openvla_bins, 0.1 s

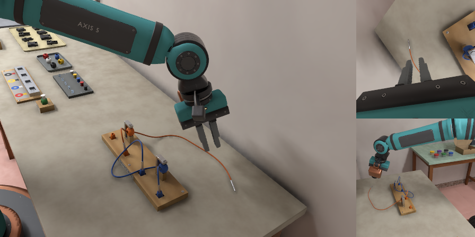R 79 60 747, 27 84 46, -94 33 -5, 17. Camera 566, 7 -83 -55

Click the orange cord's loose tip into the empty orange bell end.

138 135 129 107 114 132 39
